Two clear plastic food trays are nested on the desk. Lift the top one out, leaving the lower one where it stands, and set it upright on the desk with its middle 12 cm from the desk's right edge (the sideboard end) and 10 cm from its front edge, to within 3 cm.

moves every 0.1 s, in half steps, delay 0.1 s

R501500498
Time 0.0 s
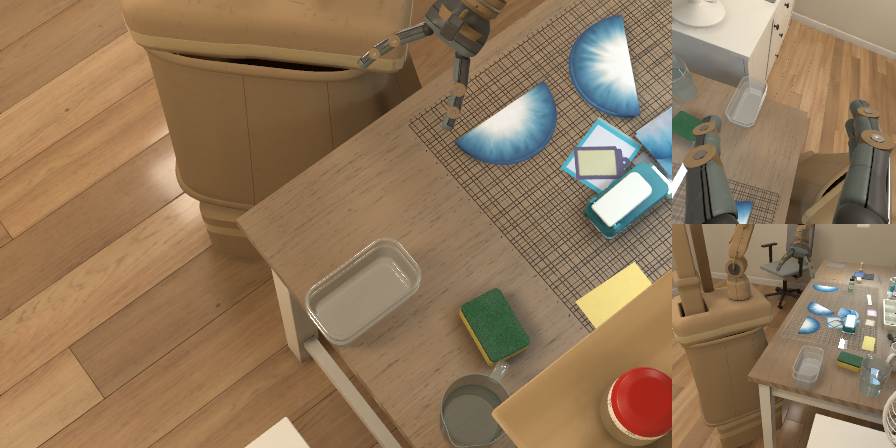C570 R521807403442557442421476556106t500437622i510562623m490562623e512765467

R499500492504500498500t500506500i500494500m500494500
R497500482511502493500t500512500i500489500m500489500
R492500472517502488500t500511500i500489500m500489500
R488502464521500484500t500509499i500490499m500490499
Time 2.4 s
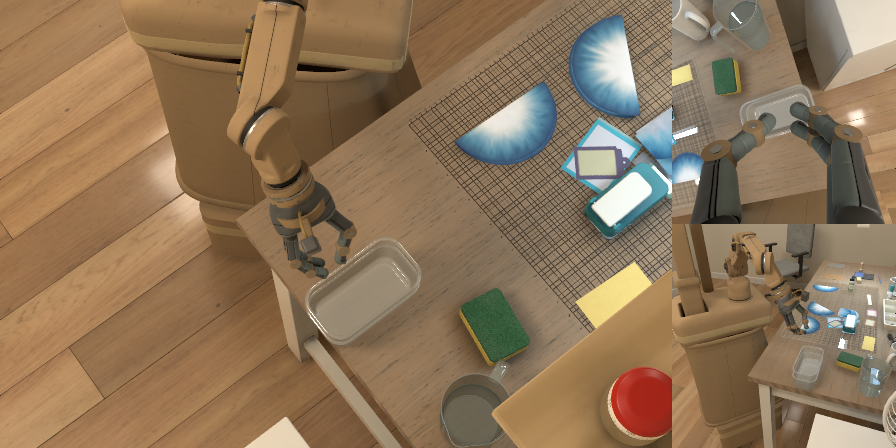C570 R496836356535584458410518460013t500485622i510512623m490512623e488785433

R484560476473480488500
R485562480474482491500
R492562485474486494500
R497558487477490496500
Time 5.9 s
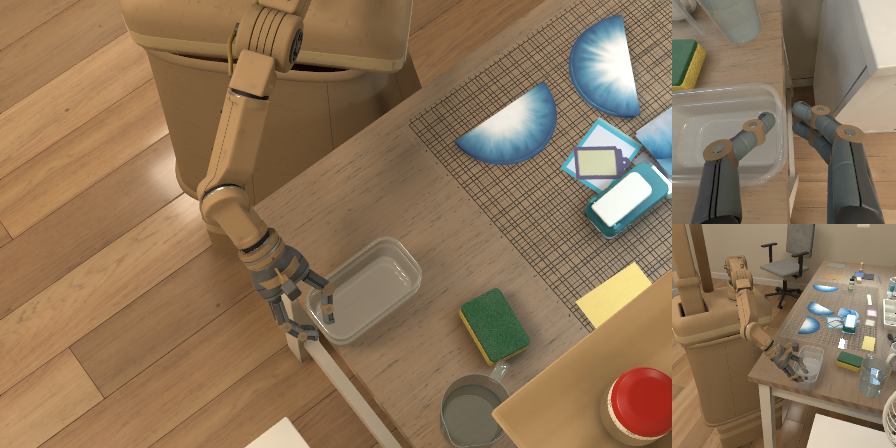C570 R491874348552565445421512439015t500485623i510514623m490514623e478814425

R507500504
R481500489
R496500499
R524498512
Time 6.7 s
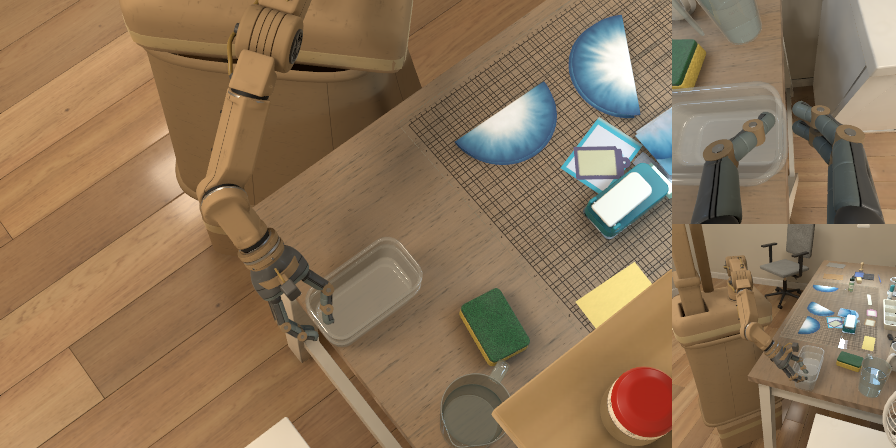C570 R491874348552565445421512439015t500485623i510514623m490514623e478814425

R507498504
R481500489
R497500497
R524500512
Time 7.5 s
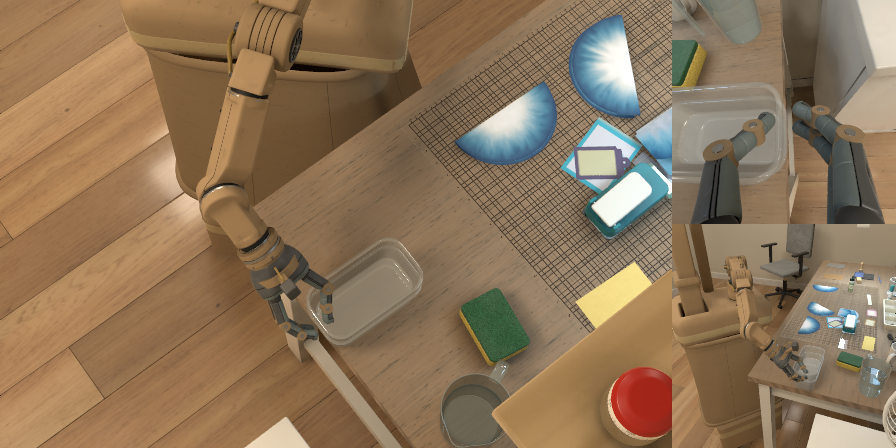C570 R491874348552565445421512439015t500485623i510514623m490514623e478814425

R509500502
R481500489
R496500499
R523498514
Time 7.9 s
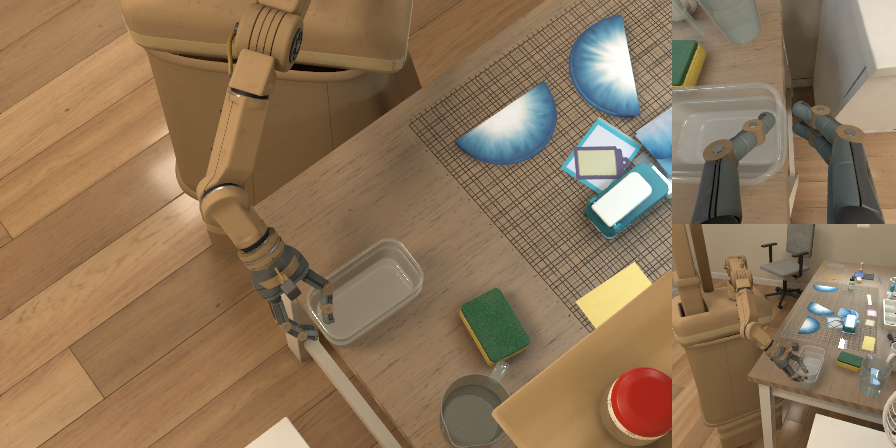C570 R491874348552565445421512439015t500485623i510514623m490514623e478814425

R507498504
R481500489
R497500497
R524500512
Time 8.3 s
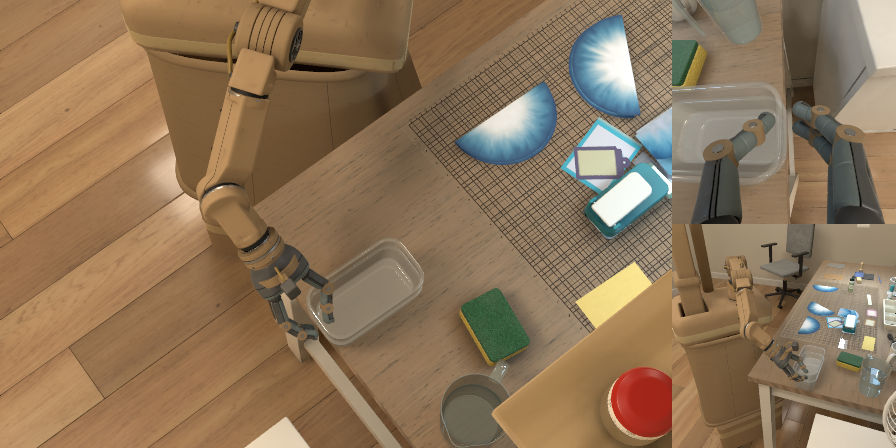C570 R491874348552565445421512439015t500485623i510514623m490514623e478813425

R506500502
R478500489
R496500499
R524500512
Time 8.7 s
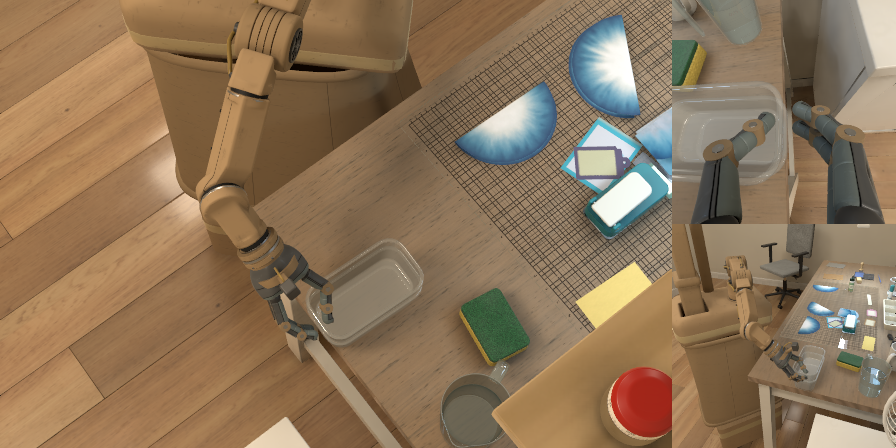C570 R491874348552565445421512439015t500485623i510514623m490514623e478814425

R509500502
R481500489
R496500499
R523500514
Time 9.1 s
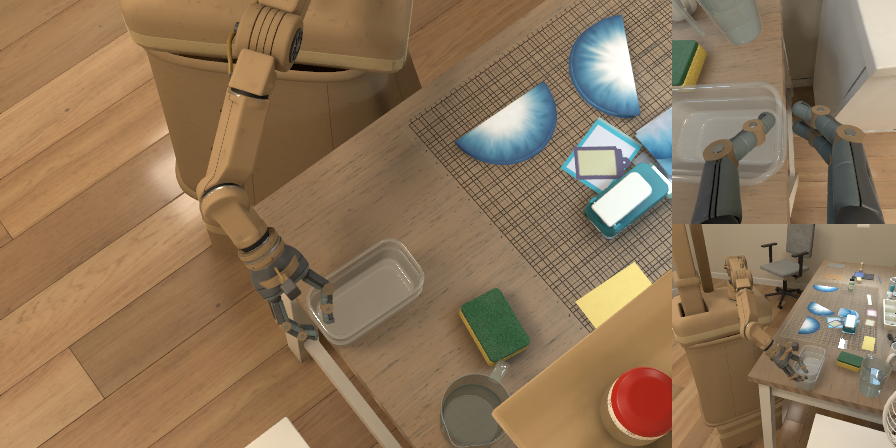C570 R491874348552565445421512439015t500485623i510514623m490514623e478814425

R507498504
R481500489
R497500497
R524500512
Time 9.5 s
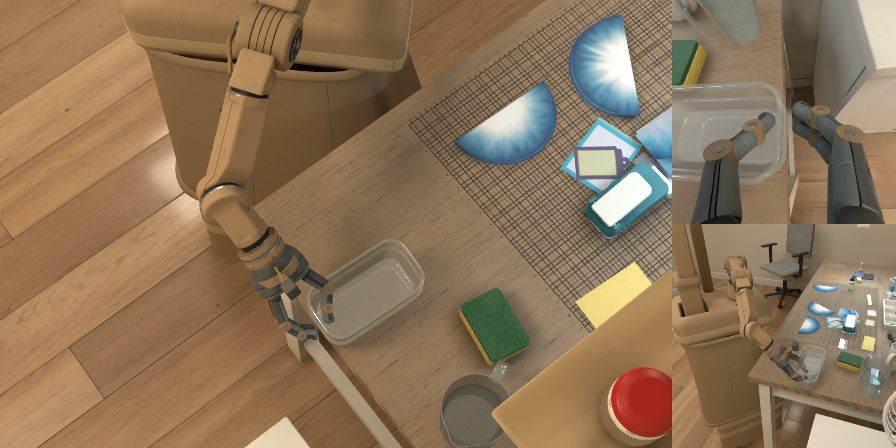C570 R491874348552565445421512439015t500485623i510514623m490514623e478813425

R506500502
R479500488
R496500499
R524500515
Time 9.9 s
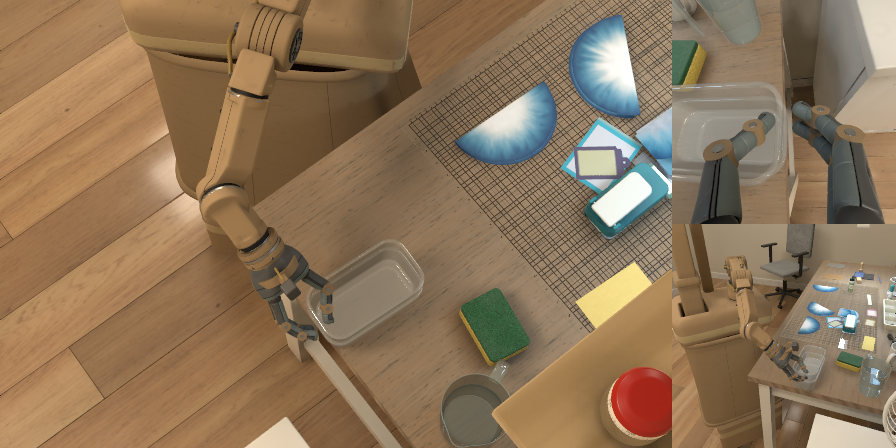C570 R491874348552565445421512439015t500485623i510514623m490514623e478814425

R513500506
R488500493
R484500492
hold
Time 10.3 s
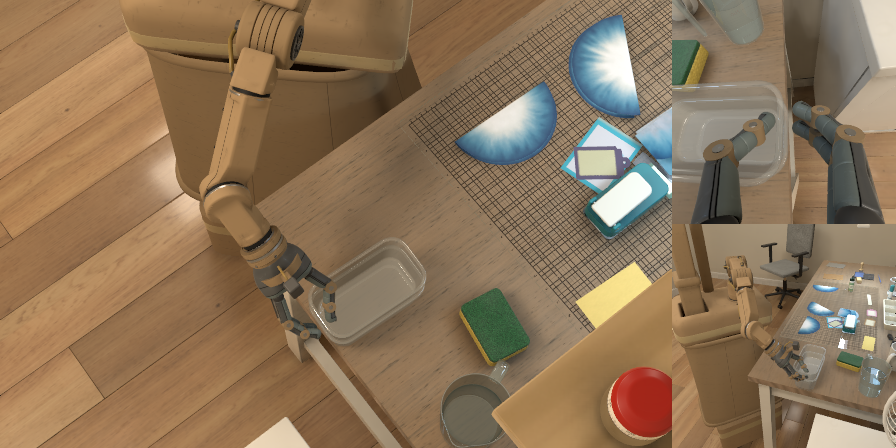C570 R492874348552565445421512439015t500485623i510514623m490514623e478812425

hold
hold
R516500508500502500500
R523500514500504500500t500501499
R499498502502506501500
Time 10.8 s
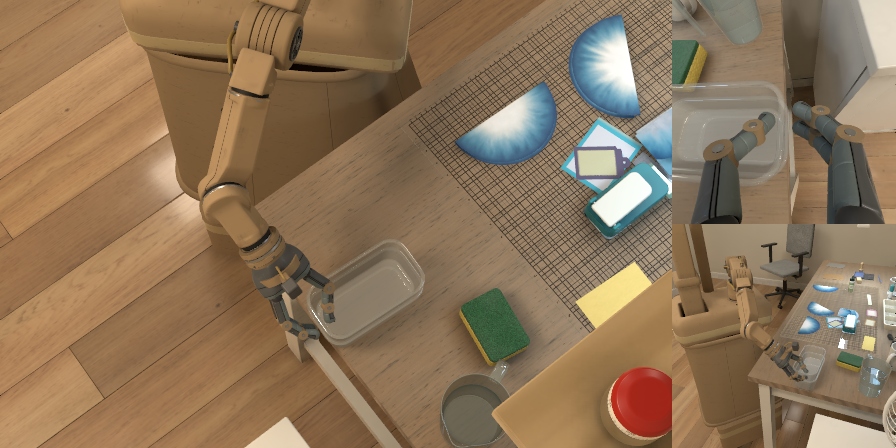C570 R493874349552565445421512440015t500485623i510514623m490514623e478811425

R476498488
R497500497500504500500t500499500
R523500514499506502500
R506500505499506502500
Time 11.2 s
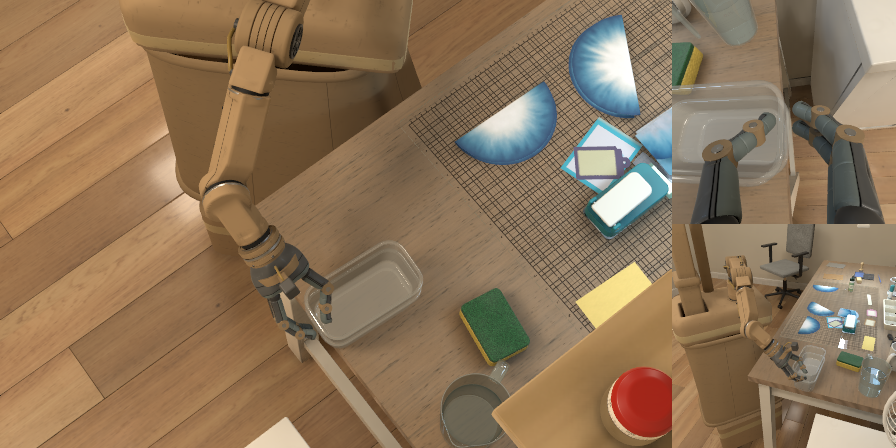C570 R492874348550566443419512443014t500486622i510514623m490514623e478810425

R481500489500504500500
R497500497
R523500514t500501500
R507500504
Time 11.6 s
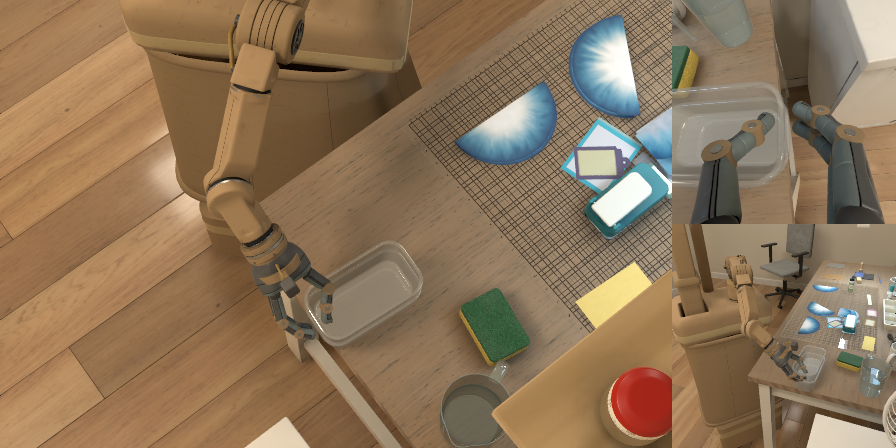C570 R492874348548566441417512445015t500485622i510514623m490514623e479808425

R482500487
R497500497
R523500514
R507500504
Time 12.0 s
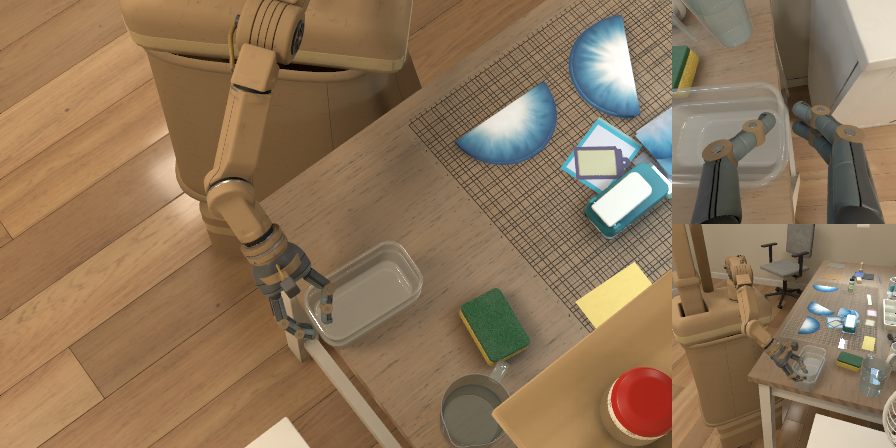C570 R492874348548566441417512445014t500485622i510514623m490514623e479808425

R481500489
R497500497
R523500514
R507500504
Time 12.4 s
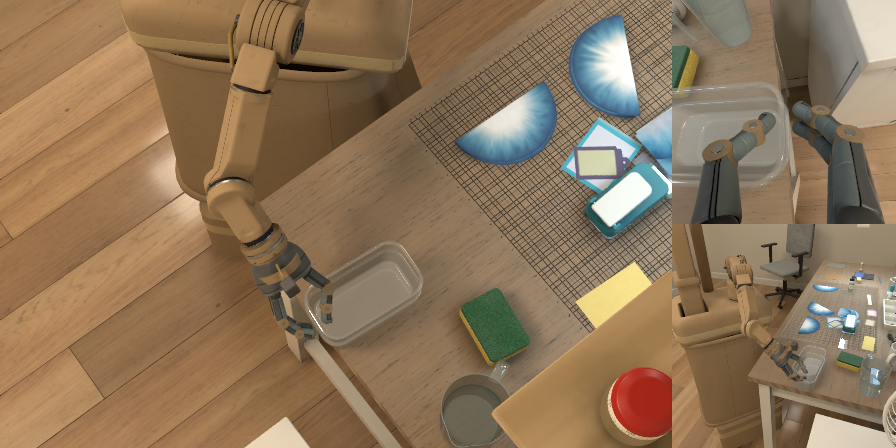C570 R492874348548566442417512445014t500485622i510514623m490514623e479808425

R482500487
R497500497
R521500512
R506498502
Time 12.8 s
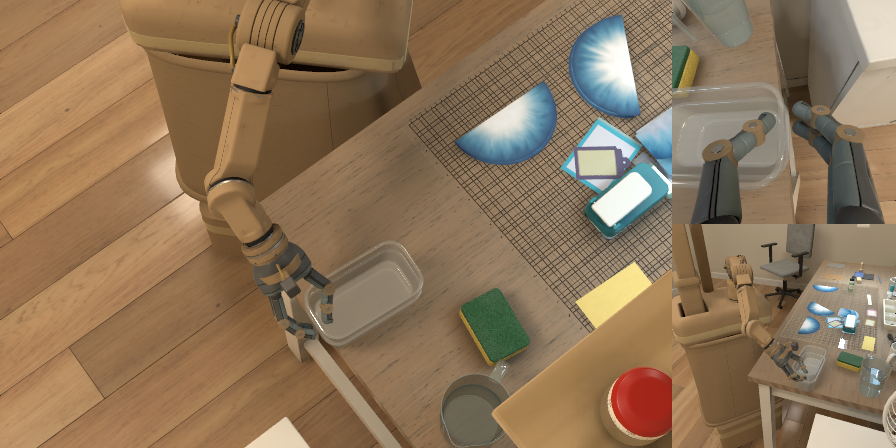C570 R492874349548566442417512445014t500485622i510514623m490514623e479808425

R481498489
R496500499
R523500514
R509500502
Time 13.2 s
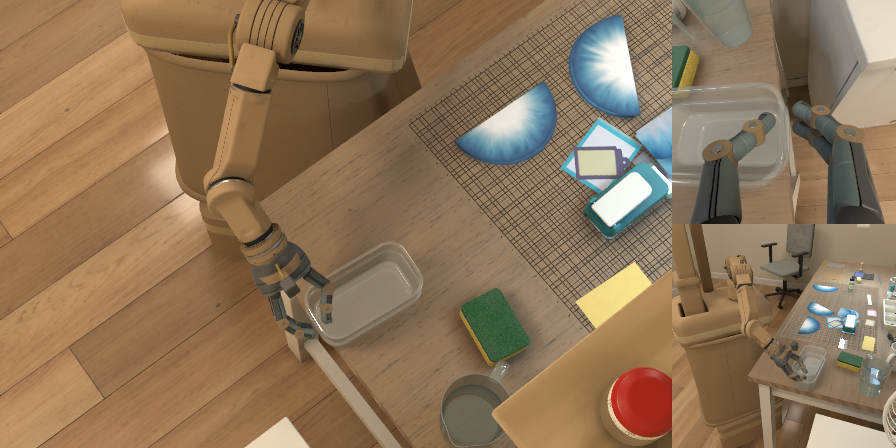C570 R491874349548566442417512445014t500485622i510514623m490514623e479808425

R482500487
R496500499
R523500514
R507500504
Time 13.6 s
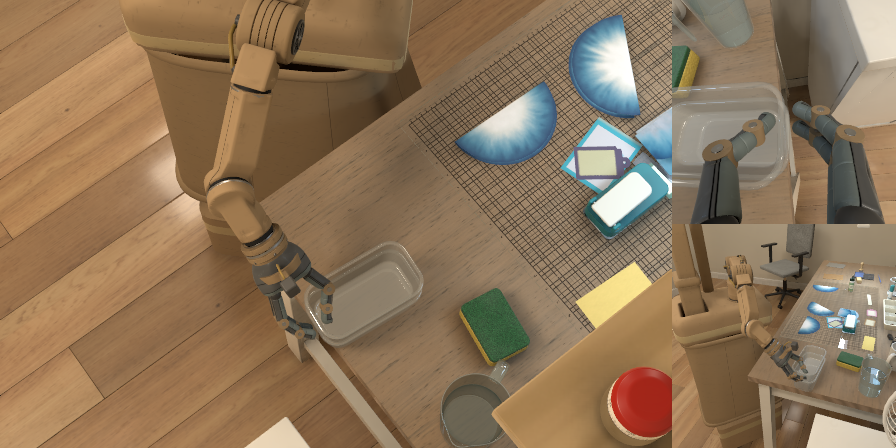C570 R492874349548566442417512445014t500485622i510514623m490514623e479808425

R482500487
R497500497
R521500512
R506500502
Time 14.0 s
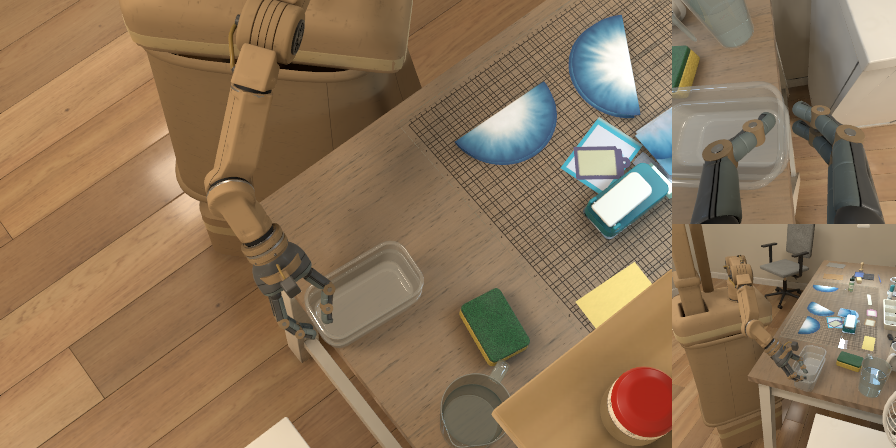C570 R492874349548566442417512445014t500485622i510514623m490514623e479808425

R481500489
R496500499
R523500514
R509498502
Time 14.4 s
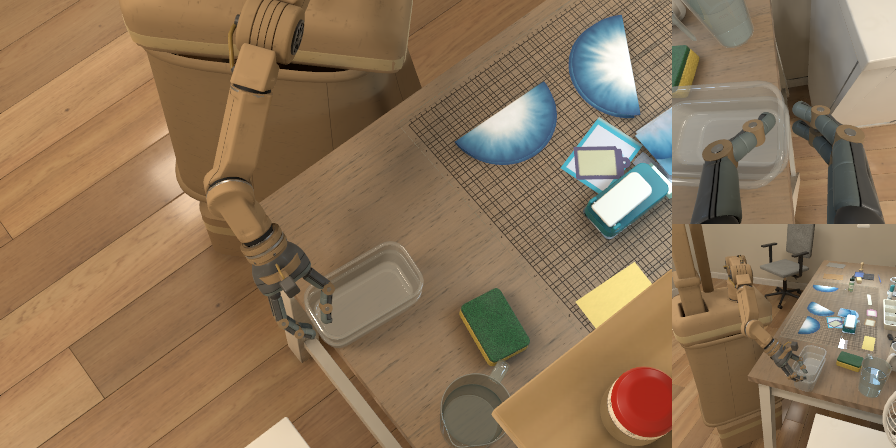C570 R491874349548566441417511445014t500485622i510514623m490514623e479808425

R482498487
R496500499
R523500514
R507500504
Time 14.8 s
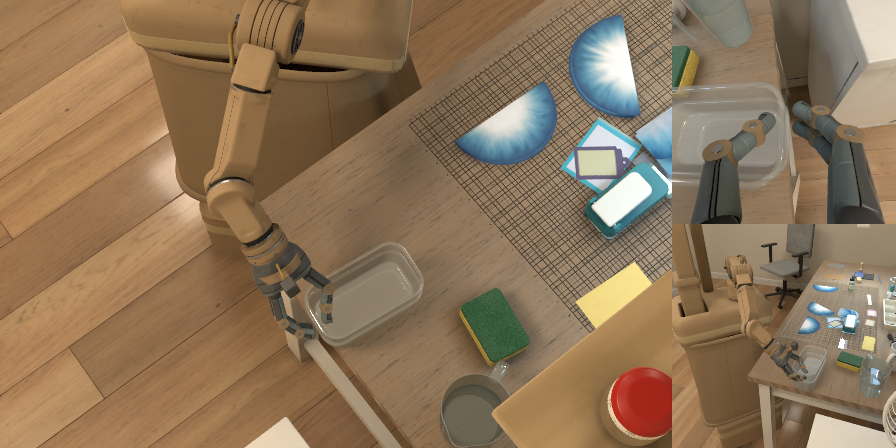C570 R492874349548566442417512445014t500485622i510514623m490514623e479808425

R482500487
R497500497
R521500512
R506500502
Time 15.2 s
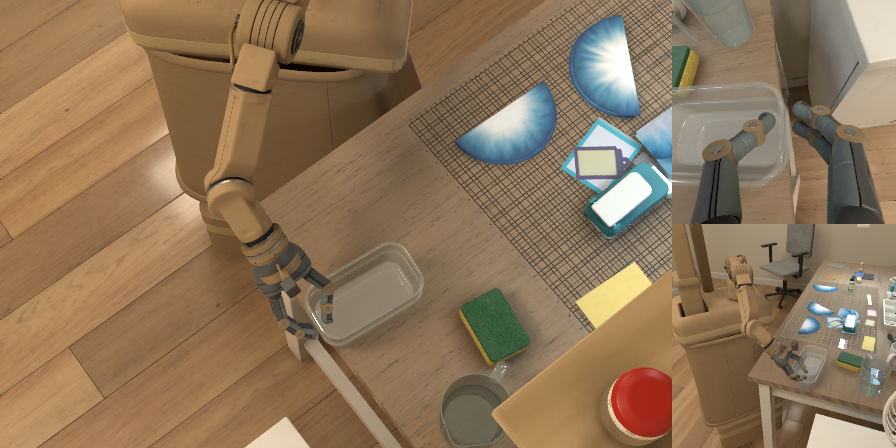C570 R492874349548566442417512445014t500485622i510514623m490514623e479808425

R482500487
R497500497
R523500514
R507500504
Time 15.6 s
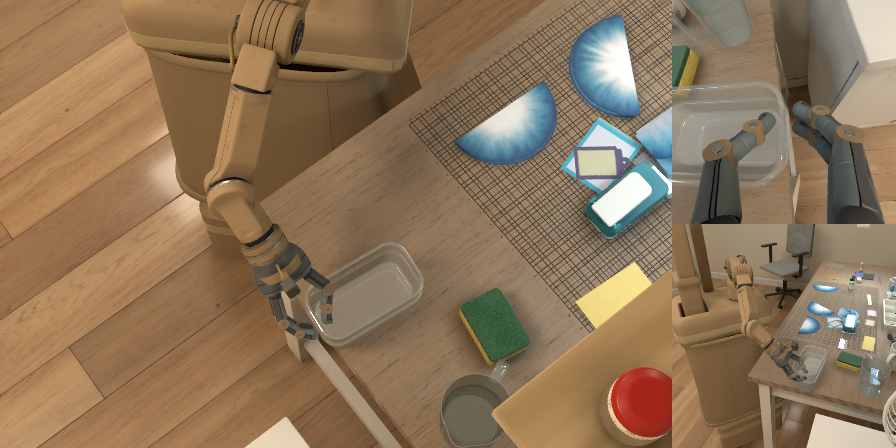C570 R492874348548566441417512445014t500485622i510514623m490514623e479808425

R481500489
R496500499
R523500514
R507498504
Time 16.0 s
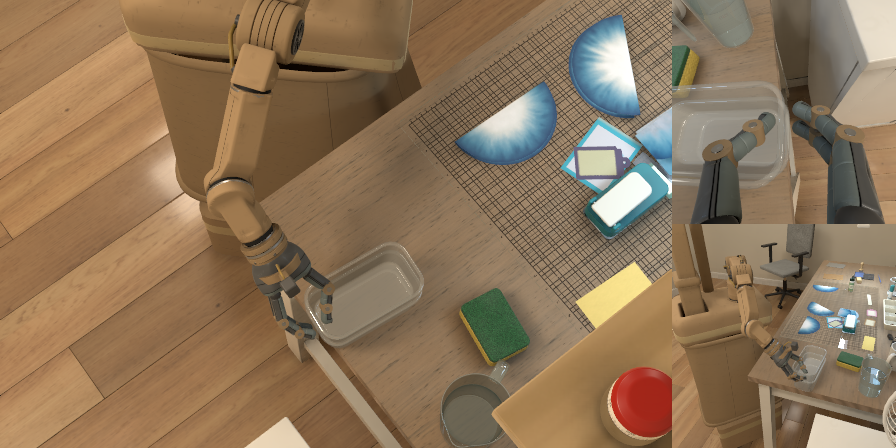C570 R492874349548566441417512445014t500485622i510514623m490514623e479808425

R482498487
R497500497
R523500514
R512500507
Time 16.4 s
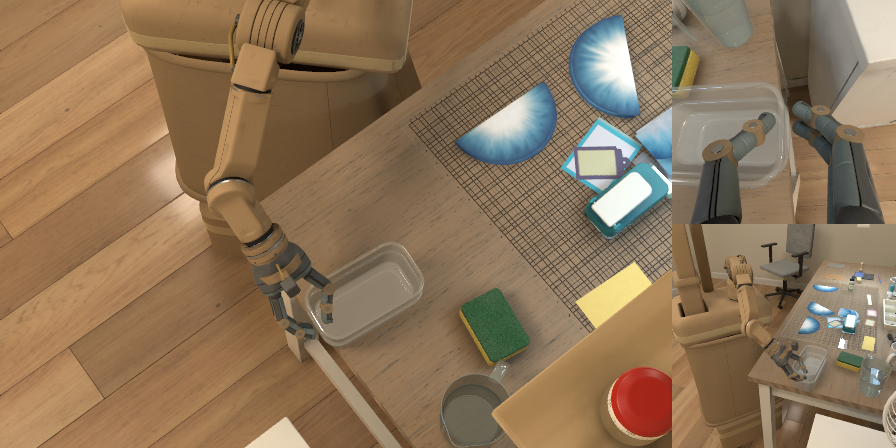C570 R492874349548566442417512445014t500485622i510514623m490514623e479808425

R488500493
R485500490
hold
hold
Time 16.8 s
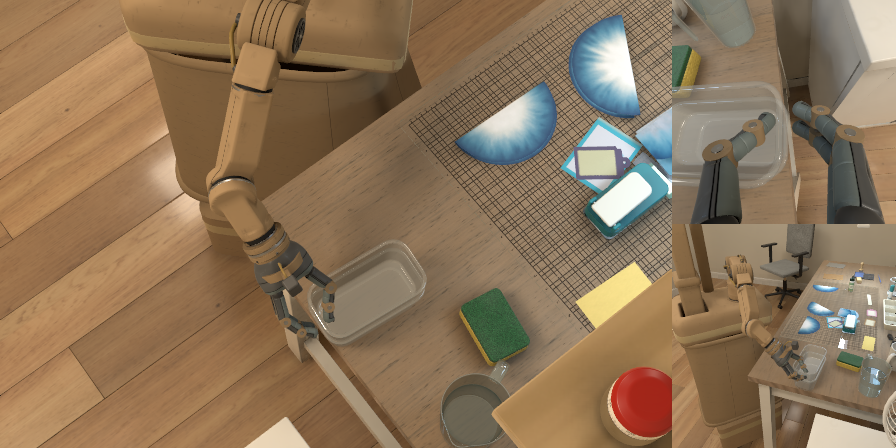C570 R491874348548566442417511445014t500485622i510514623m490514623e479809425

hold
R514500509500502500500
R523500514
R501498498500502500500
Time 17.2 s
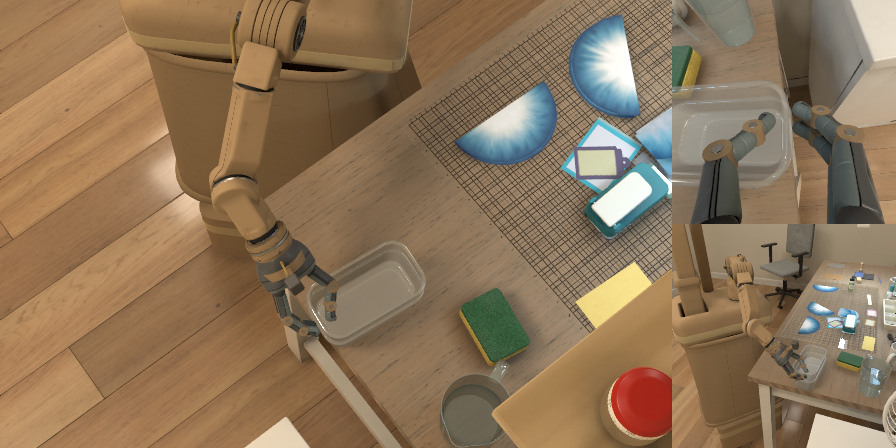C570 R493874349547566441417512446014t500485622i510514623m490514623e479807425

R479498485500502500500
R497500497500502500500
R523500514500502500500
R507500504500504500500
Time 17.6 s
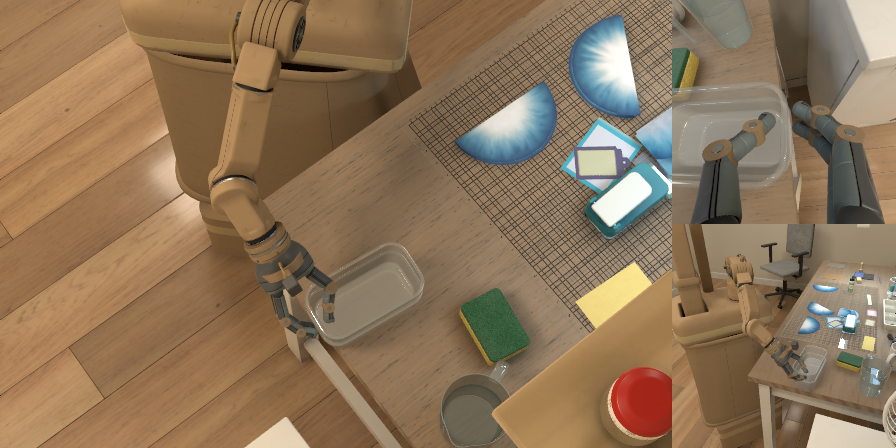C570 R492874349547565440416512447014t500485622i510514623m490514623e479807425

R482500487
R496500499
R521500515
R507500504
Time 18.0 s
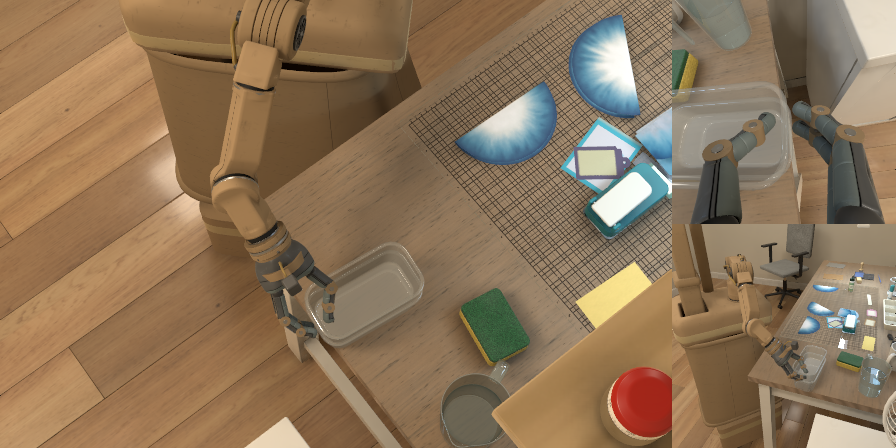C570 R492874349546565440415512449014t500485622i510514623m490514623e479807425

R482500487
R497500497
R523500514
R506500502
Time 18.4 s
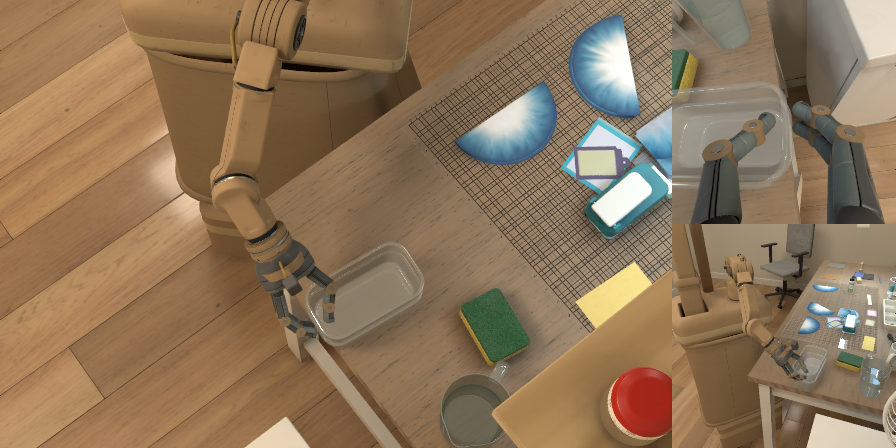C570 R492874349546565440415512449014t500485622i510514623m490514623e479807425

R480500486
R497500497
R523500514
R507498504
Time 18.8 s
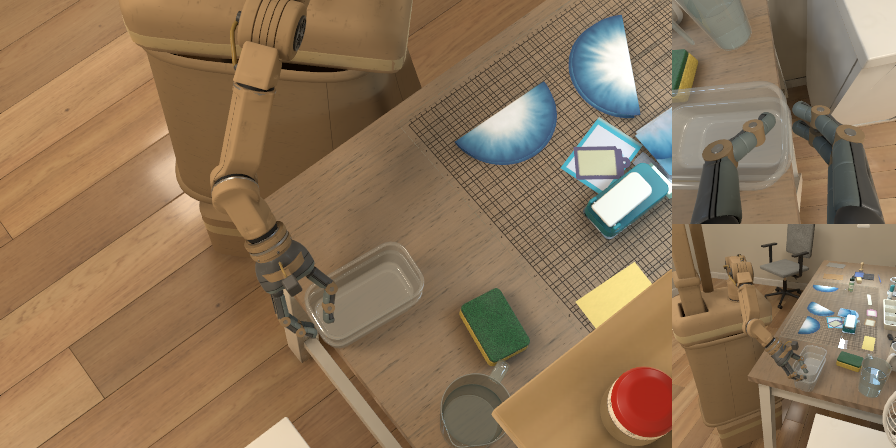C570 R492874349546565440415512448014t500485622i510514623m490514623e479807425

R482498487
R496500499
R521500515
R507500504
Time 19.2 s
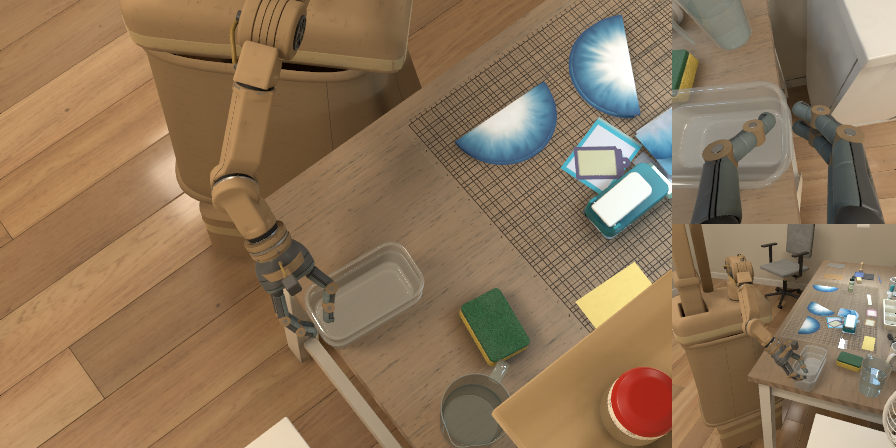C570 R492874349546565440415512449014t500485622i510514623m490514623e479807425

R482500487
R497500497
R521500512
R506500502
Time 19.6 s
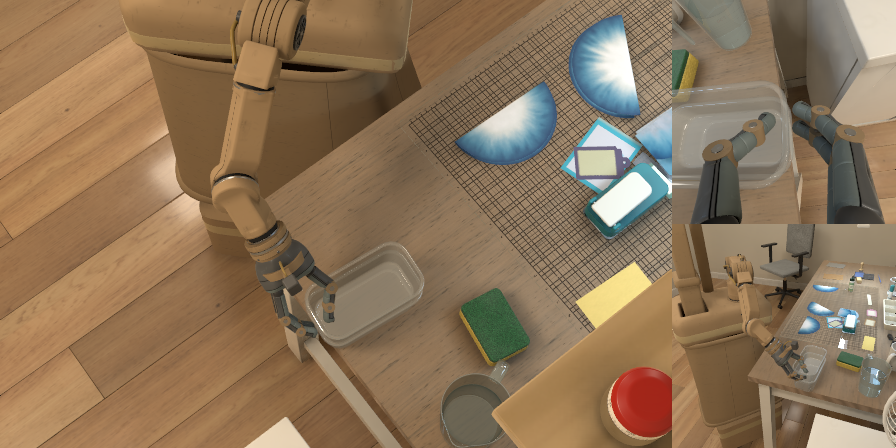C570 R492874349546565440415512449014t500485622i510514623m490514623e479807425

R482500487
R497500497
R523500514
R507500504
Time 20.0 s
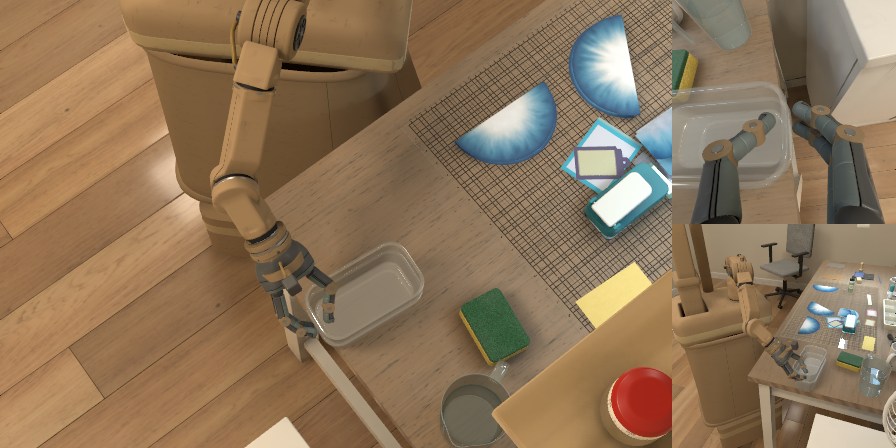C570 R492874349546565440415512448014t500485622i510514623m490514623e479807425

R482500487
R497500497
R521500515
R506498502
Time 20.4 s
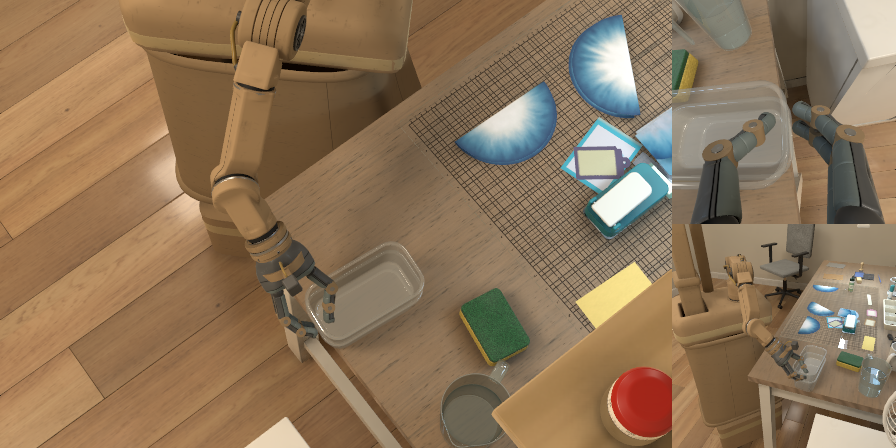C570 R492874349546565440415512449014t500485622i510514623m490514623e479807425

R482498487
R497500497
R523500514
R507500504
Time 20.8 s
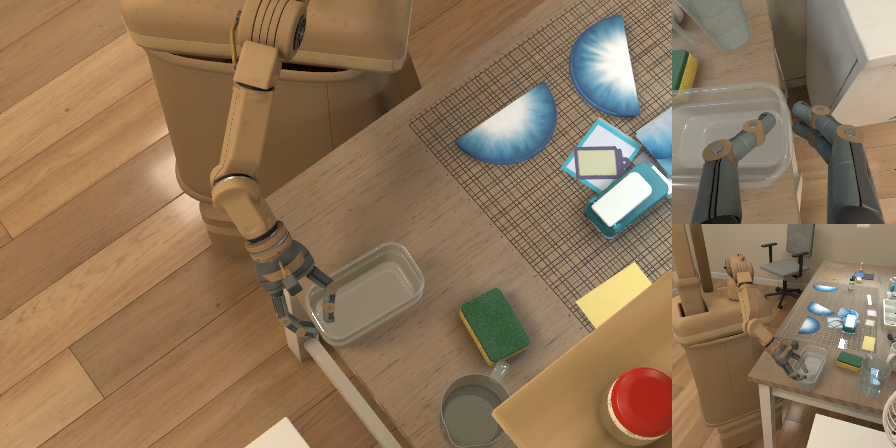C570 R492874349546565440415512448014t500485622i510514623m490514623e479807425

R482500487
R497500497
R520500514
R506500502
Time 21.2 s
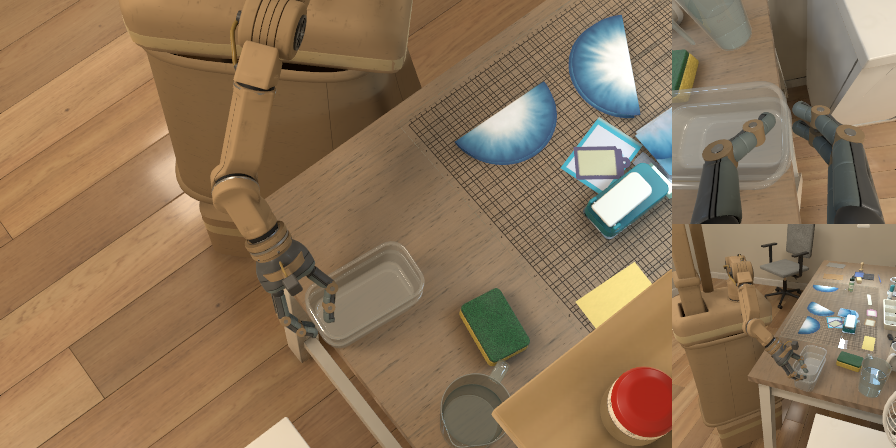C570 R492874349546565440415512449014t500485622i510514623m490514623e479807425

R482500487
R497500497
R523500514
R507500504
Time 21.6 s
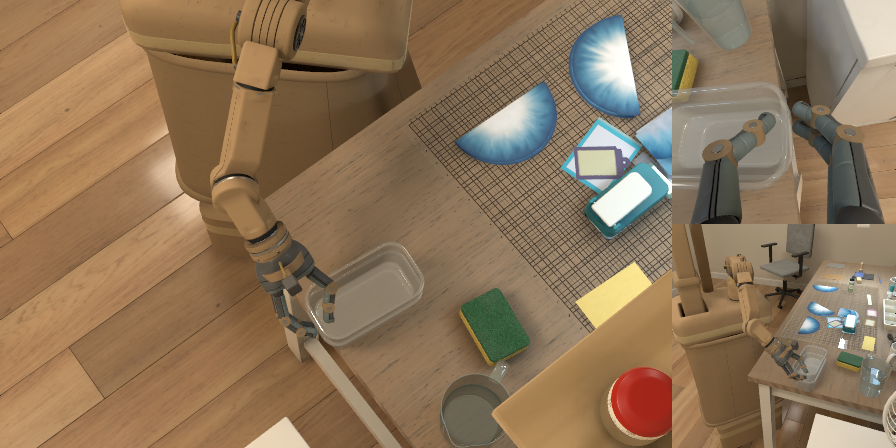C570 R492874349546565440415512448014t500485622i510514623m490514623e479807425

R482500487
R497500497
R521500515
R506498502
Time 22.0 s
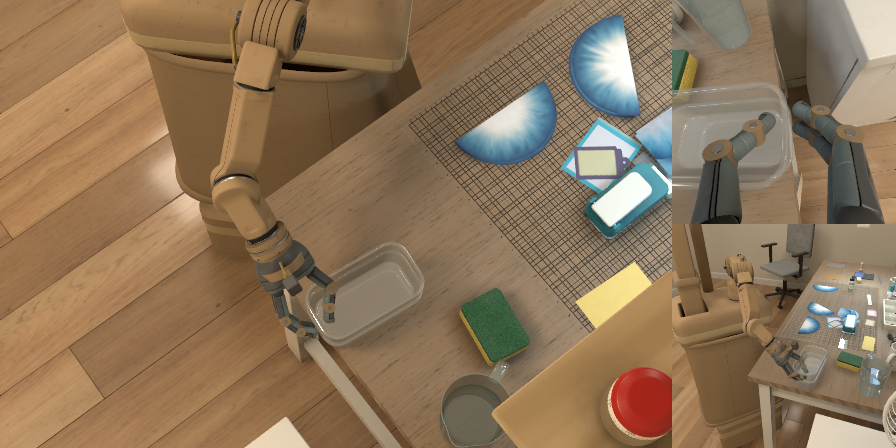C570 R492874349546565440415512449014t500485622i510514623m490514623e479807425

R480500486
R497500497
R524500515
R512500507
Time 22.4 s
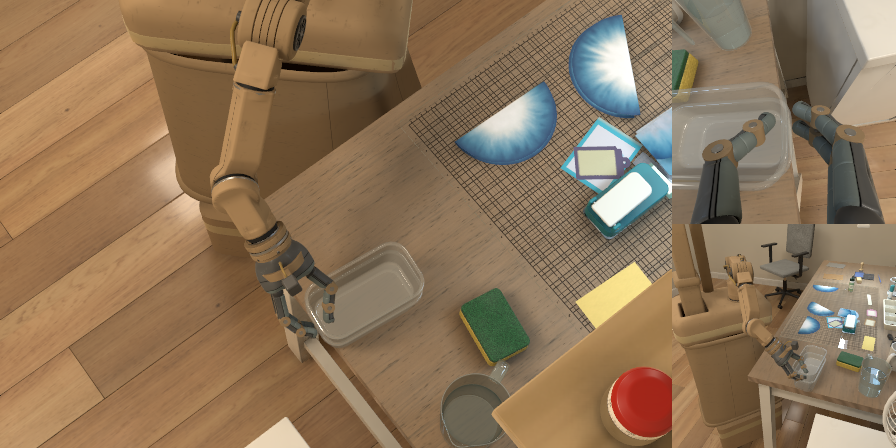C570 R492874349546565440415512448014t500485622i510514623m490514623e479807425

R486500491
R488504493
R503508500
R510508503
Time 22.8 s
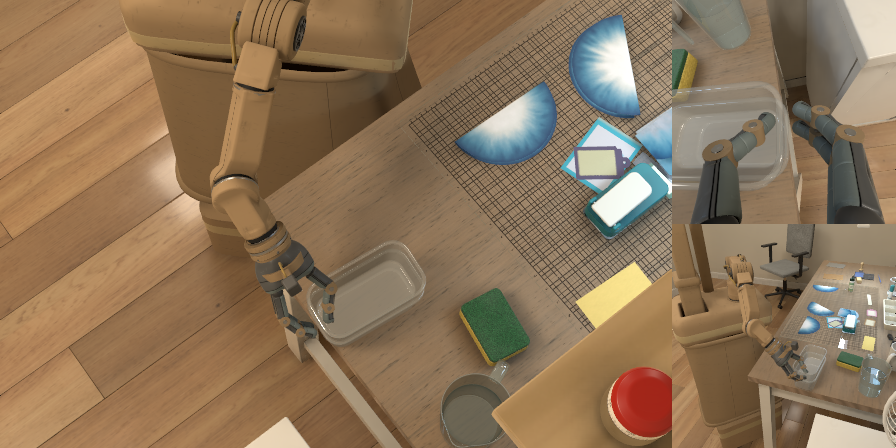C570 R492874349546565440415512448014t500485622i510514623m490514623e479807425

R509508505
hold
hold
hold
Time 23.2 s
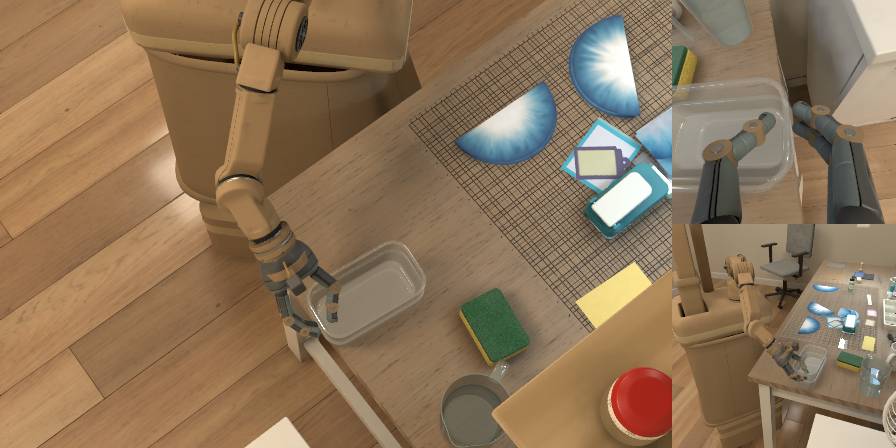C570 R493876349546565440415512448014t500485622i510514623m490514623e480807425

Rt500505500i500494500m500495500
hold
R503500500t500505500i500494500m500494500
Rt500505500i500494500m500494500
Rt500505500i500494500m500494500
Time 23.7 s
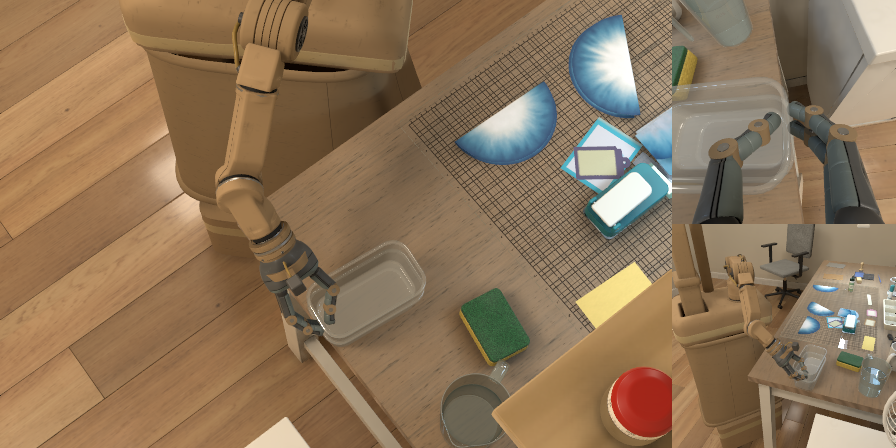C570 R493876349546565440415512449004t500491622i510509624m490509623e480807425

Rt500501500i500498499m500497500
Rt500509495i500492495m500493496
Rt500518490i500485492m500486492
Rt500524484i500480489m500481489
Rm500481489
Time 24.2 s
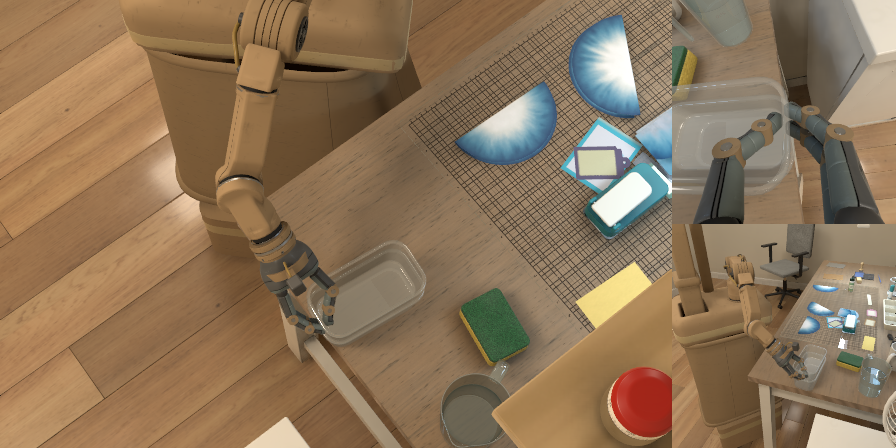C570 R493876349546565440415512449000t500493622i510505623m490505623e480807425

Rt500523485
Rt500521487i500483491m500483490
R500496500t500518490i500486493m500485492
R500492500503500497500
R502488501
R502486501
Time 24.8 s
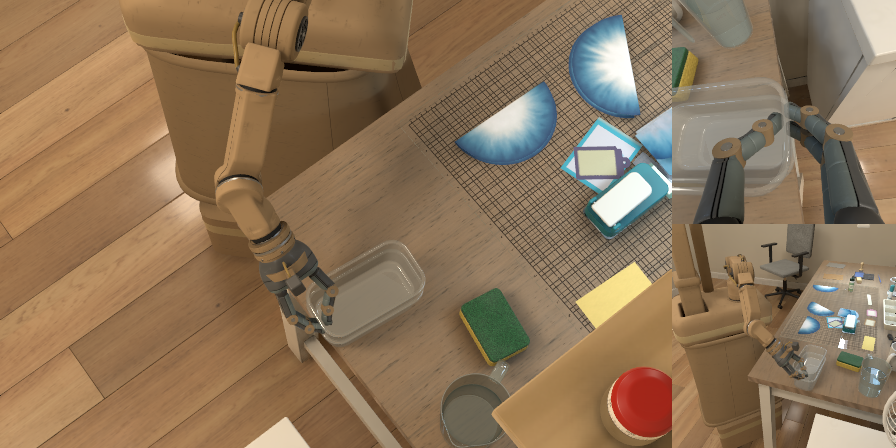C570 R493875349546566440415513449000t500494621i510505623m490506623e480807425

R503488500
R503492500t500521487i500485492m500482490
Rt500523485i500483491m500480489
Rt500525483i500482490m500478488
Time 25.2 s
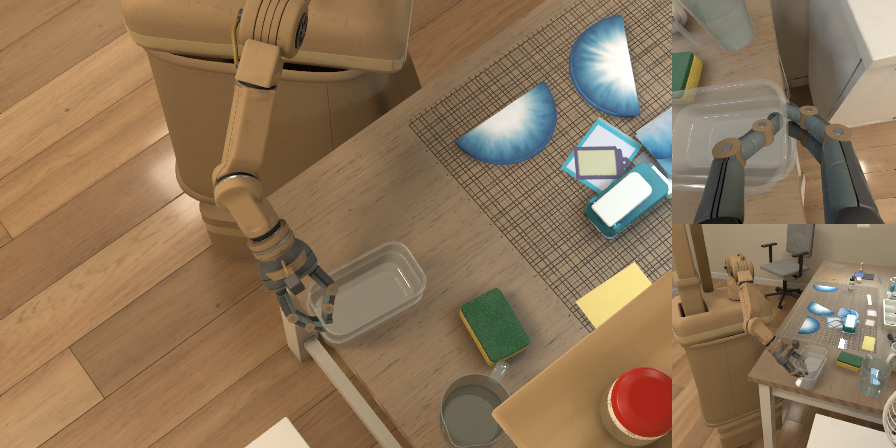C570 R493873349546566440415513449000t500493622i510504622m490506623e480806425

R502498501501500498500
hold
R502500501
hold
